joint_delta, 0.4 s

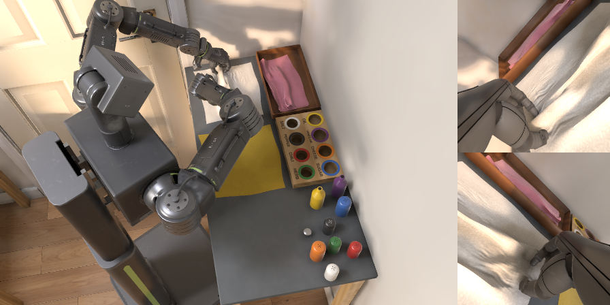R joints 89 -20 -121 72 67 -81 129, 470 145 13, 0 1 -100, 88 -47 -1, 14, tips 13 22 105, 12 61 106, 6 36 62, -8 34 55, -18 33 50. L joints 98 61 -131 94 73 -20 21, 548 325 11, 2 5 -100, -91 42 0, 12, tips 12 -20 103, 14 -53 103, 6 -37 57, -8 -34 51, -17 -33 47. Torso joints 687. Base. Camera -51 -666 1311, 27 45 -85, 80 -59 -6

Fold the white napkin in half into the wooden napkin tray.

R497500500499501502500486t500508500i501491500m500500500r500500500l500500499 L496501501499494505503488t502483497i501508498m500500496r500500497l500500497 B500500500
